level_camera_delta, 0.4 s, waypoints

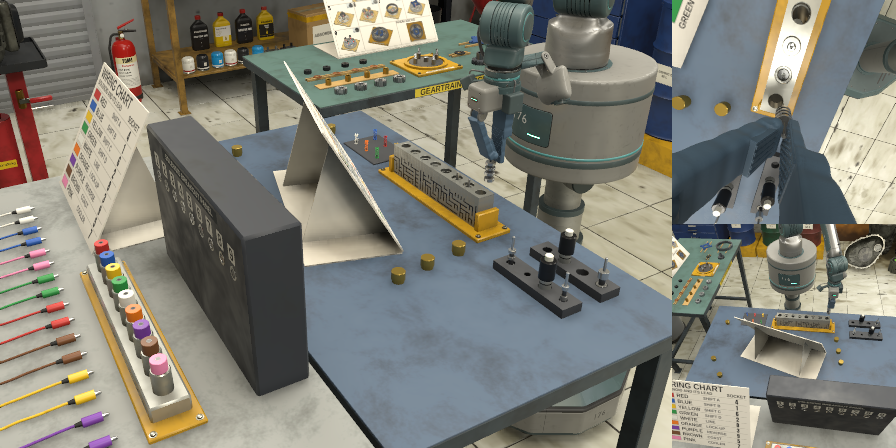R 292 565 1235, 1 100 0, 88 -1 48, 4. Base. Camera 726, -1 50 87, 100 2 0

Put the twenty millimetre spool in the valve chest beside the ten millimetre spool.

R433511598501500500496 B500500500
